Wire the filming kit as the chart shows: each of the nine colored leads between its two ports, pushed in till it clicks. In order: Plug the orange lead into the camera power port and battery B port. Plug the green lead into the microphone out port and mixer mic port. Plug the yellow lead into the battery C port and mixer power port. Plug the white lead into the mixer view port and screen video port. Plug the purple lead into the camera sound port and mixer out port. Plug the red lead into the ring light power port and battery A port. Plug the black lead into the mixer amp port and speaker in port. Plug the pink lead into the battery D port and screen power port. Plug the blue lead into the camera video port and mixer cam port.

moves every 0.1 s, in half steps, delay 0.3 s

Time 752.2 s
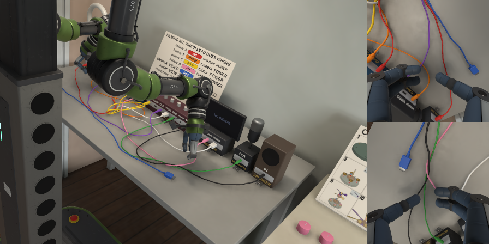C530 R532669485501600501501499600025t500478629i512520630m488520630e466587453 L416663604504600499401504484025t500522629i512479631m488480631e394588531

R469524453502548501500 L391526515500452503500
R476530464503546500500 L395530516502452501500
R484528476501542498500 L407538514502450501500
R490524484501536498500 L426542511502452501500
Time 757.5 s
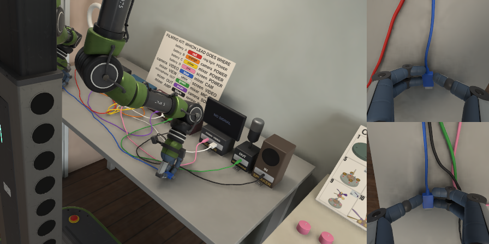C530 R518683476501600503548497587015t500483628i512515630m488516630e460586453 L386683605502600502435503424013t500517628i512488629m488485630e397589539

R498480499 L498480499
hold
hold
hold
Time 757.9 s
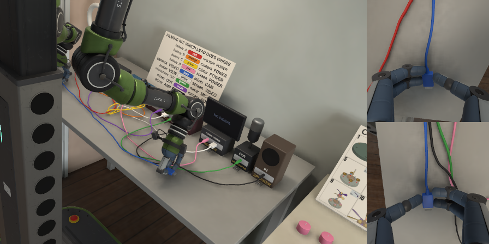C530 R518679476501600503548497587016t500483629i512515630m488516630e458585452 L386679605502600503435503424013t500517628i512488629m488485630e397589537

R496494507500492500500t500504498m500497499 L504496501500512500500t500495498i500503499m500506498
R492486519500482500500t500507496i500494497m500494498 L509490502500522500500t500491495i500506497m500509496
R484474541500474500500t500509495i500493496m500493497 L519482505500534500500t500489494i500508496m500511495
R475464560500468500500 L529474509501540498500t500489494
R470460576500466500500t500507497i500494498m500493497 L536470510501544498500
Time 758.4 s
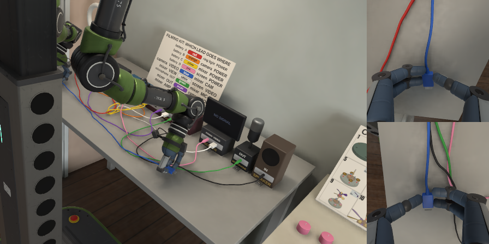C530 R518677477501600503545497589015t500483628i512515630m488516630e458585451 L386678605502600502431503427012t500516627i512488629m488485630e397589537

R467462582500464500500t500507497m500491496 L539468512501544498500
R466468587503464500500t500508496i500495498m500490495 L539468512500544500500i500508496
R465474588508464499500t500509495i500494497m500489494 L540470515500544500500
R464482590510462498500t500510495m500488494 L542474515498544499500
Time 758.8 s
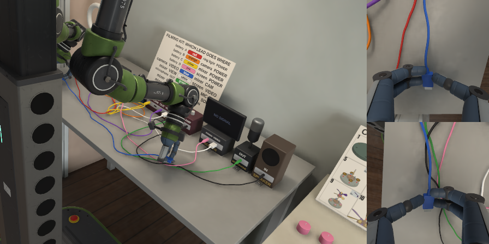C530 R513671489501600502527497596011t500486627i512512629m488516631e462585445 L392673607503600502416504446011t500515627i512489629m488485631e397589534

R462486591511462499500i500493497 L542476515500544497500
R462490591508462499500m500487494 L545480515500546497500
R462492591508464499500 L545484515501546498500
R464494590506464500500 L547488516501546498500
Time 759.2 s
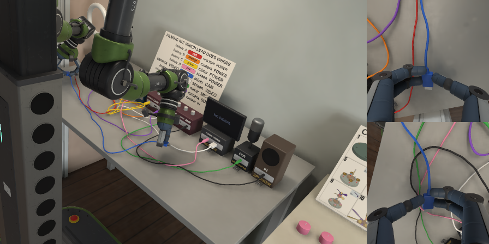C530 R508668502502600506508494599011t500486627i512512629m488516631e469586444 L398669609504600501406504466010t500515627i512489629m488485631e396589534

R464494592504464501500 L547492516501544498500
R464496592503464500500 L548494517501544498500
R464496592502464501500 L548498517501544498500
R462496591500464500500 L548502517501544498500
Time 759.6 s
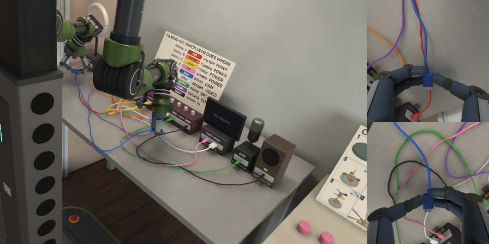C530 R502667518501600510487490599011t500486627i512512629m488515631e476588451 L406667612505600500400505493010t500515627i512489629m488485631e396589534

R464498592497464500500 L548506514500544497500
R462500591494466500500 L545512515500544497500
R464502592490466499500m500487492 L544516516501546498500
R464506592488468498500 L543520518501546498500
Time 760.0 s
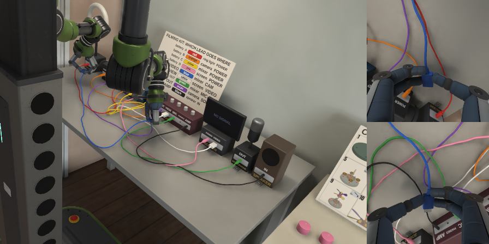C530 R495666536499600510464491593011t500486627i512512629m488515631e479589463 L415667616505600498403505522010t500515627i512489629m488485631e397589536

R467510592488470498500 L541522519501546498500
R472518592491470498500 L537524521501544498500
R482524590496468499500 L534526521501544498500
R500530578498466499500 L532524521501544498500
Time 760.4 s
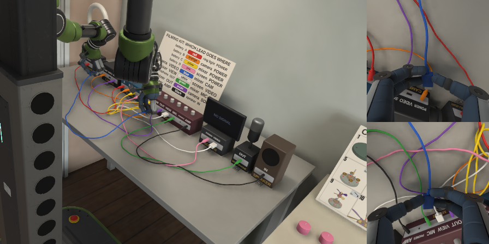C530 R490667549498600504448496585011t500486627i512512629m488515631e480587482 L422670618505600497410506544010t500515627i512489629m488485631e398589538

R512534563500464500500 L529520519501544498500
R521530546502468501500 L523516517501540498500
R521524534502472501500 L518510513501534498500
R518514523t500511494i500492496m500488494 L514506509501522498500
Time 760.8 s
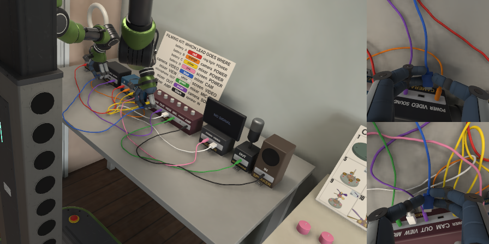C530 R488673566499600500431499573011t500486627i512512629m488515631e478582499 L428675623504600496427506568010t500515627i512489629m488485631e400589542

R513508516501490498500 L509502505
R509504511 L507500504500504500500
R508502506 L505500504
hold
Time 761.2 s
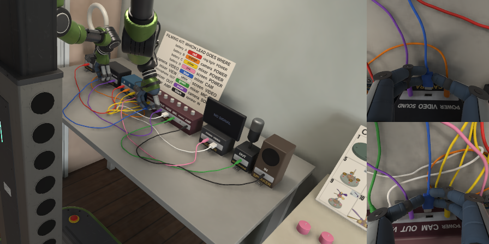C530 R491676571498600500423499563010t500486627i512512629m488515631e479579506 L431676625504600495438506579010t500515627i512489629m488485631e400588543

R504500501 L503500500
hold
R503500503500502500500
hold
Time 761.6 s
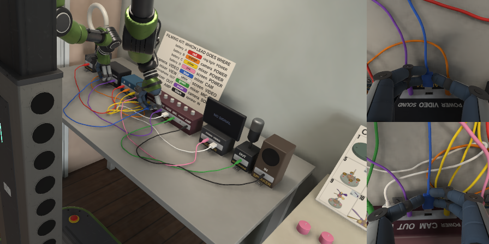C530 R492676572499600500422499562010t500486627i512512629m488515631e479578507 L431677626504600495439506579010t500515627i512489629m488485631e401588544

hold
hold
hold
hold
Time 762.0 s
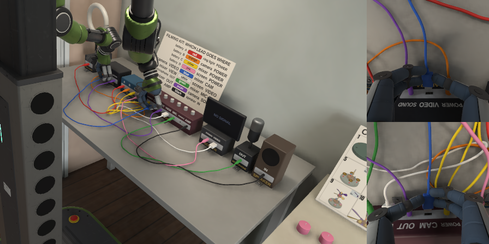C530 R492676572498600500422499562010t500486627i512512629m488515631e479578507 L432677626504600495439506579010t500515627i512489629m488485631e401588544

hold
hold
hold
hold
L500498497
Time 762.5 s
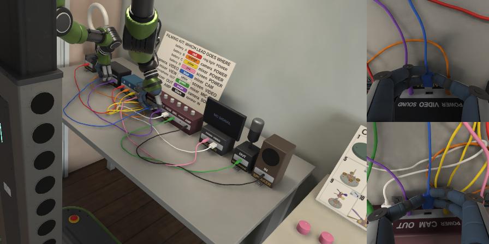C530 R492676572498600500422499563010t500486627i512512629m488515631e479578507 L432676626504600495439506579010t500515627i512489629m488485631e401588544

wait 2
R503502497501496508500 L503498500497500497500
R505502497501492517500 L506500502494498495500
R508504496503488524500 L506500505491498492500
R508502496502488525500 L506500505491498492500
R508502499503492518500 L508498506492498494500
R509500505 L508498506
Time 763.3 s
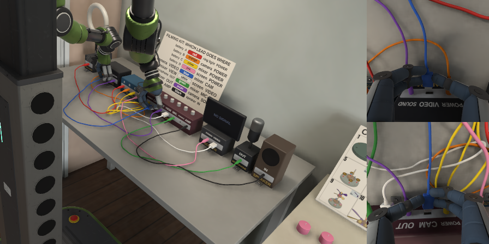C530 R492676572491600501420492560010t500486627i512512629m488516631e481579506 L432677626507599492438510578010t500515627i512489629m488485631e402588545

R509498508500498503500 L509498508
R509498511 L509498511
R509498511 L509498511
R511498512 L511496512
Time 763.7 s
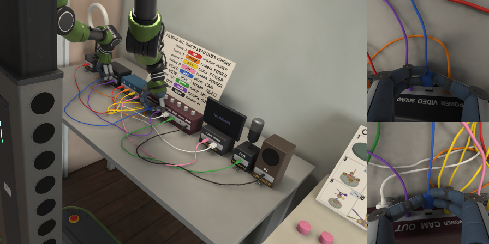C530 R494677573483598502419485557010t500486627i512512630m488516631e483579506 L434677627509599489438515577010t500515627i512489629m488485631e403588548

R514498512 L514496512
R516496516 L516496516
R519496518 L519496518
R519496521 L520496520
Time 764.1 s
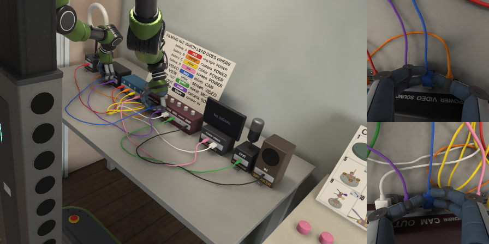C530 R494677574483598501419485556010t500487627i512512630m488516632e483577508 L434677628509599488438515577010t500515627i512489629m488485631e404588550

R519496521 L519494518
R519494521
L512494513
R519492521
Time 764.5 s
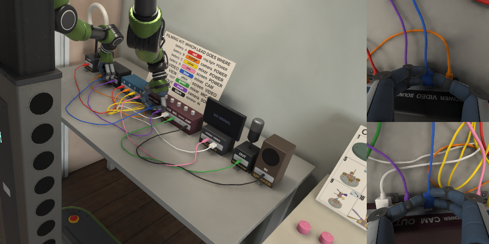C530 R495676574483598500418485556010t500487627i512512630m488516632e484576510 L435676630509599489438515577010t500515627i512489629m488485631e405587552

R519494521
R517498520 L514496512
R512500513 L509498508
R505500504 L505498504
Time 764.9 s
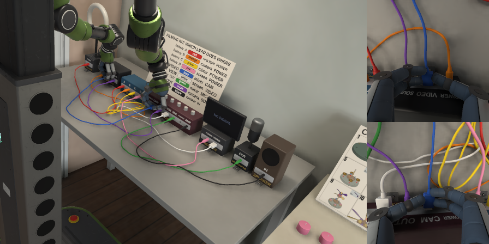C530 R495676574483598501418485556011t500487627i512512630m488516632e484577510 L435676630509599488438515577011t500515627i512489629m488485631e405587552

R501502498 L503500500
R498502496 L500500497
R498502496 L498500496
hold
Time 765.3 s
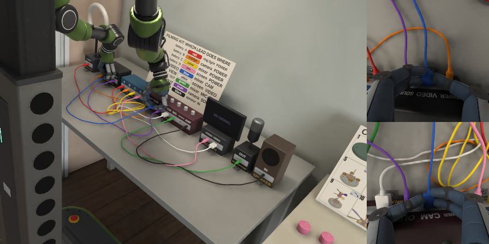C530 R495676575483599501419485556011t500487627i512512630m488516632e484577509 L435676629509599489438515577010t500515627i512489629m488485631e404587551

R498500496
hold
hold
hold
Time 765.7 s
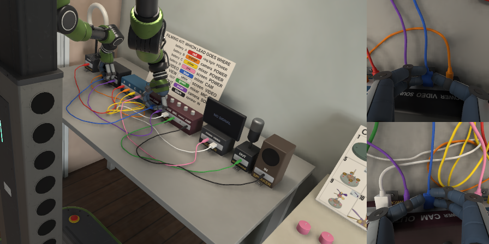C530 R495676575483599502419485556010t500487627i512512630m488516632e484577508 L435677629509599489438515577010t500515627i512489629m488485631e404588550

R500500497t500505497i500496498m500493497 L501498498t500491495i500506496
R501500498t500501500i500499500m500499500 Lt500497499i500500499m500504497
Rt500499500i500502500m500501500 Lt500504502i500493501m500497499
Rt500497500i500503500m500503500 Lt500507502i500491501m500495499
R501496498t500496500i500505500m500504500 L501494498t500507502i500491501m500495499
R500490497t500500499i500501500m500499500 L501490498t500507503i500495501
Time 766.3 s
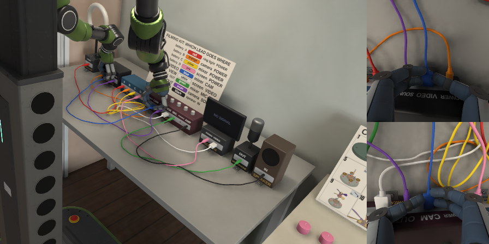C530 R495676575483599501419485556012t500486628i512512630m488517632e483577509 L435676629509599489438515577012t500515627i512488629m488484631e404588550

R498476496t500497500i500504500m500503499 L498486499
R493466486500500497500t500497500m500502500 L497482495t500504502
R485458453501500496500i500502500 L489474488
R479458414501500496500i500502501m500501500 L483466480500498500500t500499500
